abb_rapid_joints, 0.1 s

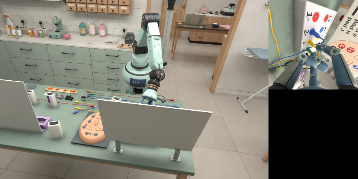R joints -17 34 107 -111 28 140, 619 91 104, 71 -22 -67, 63 -24 74, 26, tips 0 28 102, 15 8 147, -15 9 147. Torso joints 284. Base. Camera 1378 95 755, -84 -8 -54, -12 99 4
MoveAbsJ [-17.5,34.0,107.5,-111.5,28.4,139.8], vmax, fine, tool0;
g_MoveTo 26.1;
Set_thumb [0.0,28.5,102.2];
Set_index [15.0,8.5,146.6];
Set_middle [-14.9,9.0,146.9];
Set_torso [284.4];
Set_base [0.0,0.0,0.0];

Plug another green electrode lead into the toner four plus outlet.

MoveAbsJ [-18.5,29.8,107.6,-86.7,23.6,124.9], vmax, fine, tool0;
g_MoveTo 26.2;
Set_index [15.3,9.0,146.1];
Set_middle [-15.6,8.7,146.1];
